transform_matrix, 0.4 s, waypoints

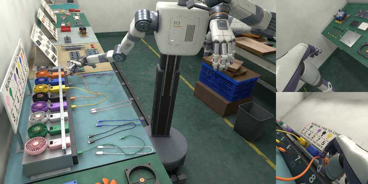R 3 -703 100, 78 -38 -50, 51 -7 85, 0, tips 16 37 107, 19 49 107, 7 45 63, -10 43 56, -22 41 51. L 607 -15 498, 0 0 -100, -100 0 0, 96, tips 15 12 123, 21 -106 124, 4 -106 125, -13 -107 122, -28 -104 102. Base. Camera 1285 -321 791, -84 6 -54, 4 100 5
right matrix: 0.358 0.515 0.779 0.003 0.923 -0.071 -0.377 -0.703 -0.139 0.854 -0.501 0.100; gripper: 0.000; thumb: 0.016 0.037 0.107; index: 0.019 0.049 0.107; middle: 0.007 0.045 0.063; ring: -0.010 0.043 0.056; little: -0.022 0.041 0.051
left matrix: 0.001 -1.000 -0.001 0.607 -1.000 -0.001 -0.001 -0.015 0.001 0.001 -1.000 0.498; gripper: 0.096; thumb: 0.015 0.012 0.123; index: 0.021 -0.106 0.124; middle: 0.004 -0.106 0.125; ring: -0.013 -0.107 0.122; little: -0.028 -0.104 0.102
base: 0.000 0.000 0.000

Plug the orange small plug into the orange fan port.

right matrix: 0.358 0.515 0.779 -0.002 0.923 -0.073 -0.377 -0.709 -0.138 0.854 -0.502 0.099; thumb: 0.018 0.047 0.102; index: 0.021 0.041 0.103; ring: -0.011 0.043 0.057
left matrix: 0.001 -1.000 -0.001 0.607 -1.000 -0.001 0.000 -0.015 0.000 0.001 -1.000 0.497
base: 0.000 0.000 -0.001
